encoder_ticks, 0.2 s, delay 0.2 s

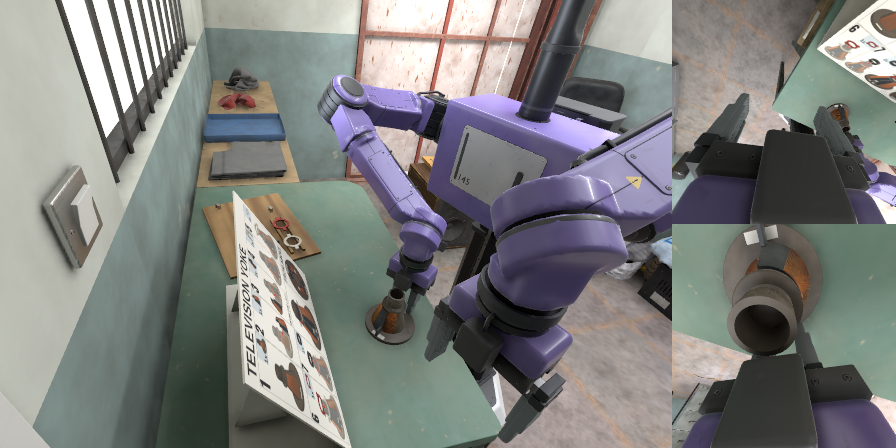R joints 106 9 60 114 -67 -69 100, 337 20 24, 0 0 -100, 30 -95 0, 30. L joints 152 18 10 84 3 -85 32, 550 300 281, 0 0 -100, 0 -100 0, 94. Torso joints 725. Base. Camera 813 385 638, -48 -66 -58, -84 54 7
3249,2154,2727,3341,1289,1259,3191,30,3777,2254,2158,2999,2080,1086,2412,94,725,0,0,2048

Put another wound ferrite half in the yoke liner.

3297,2215,2754,3386,1344,1220,3102,62,3778,2253,2158,3000,2080,1086,2412,94,725,0,0,2048
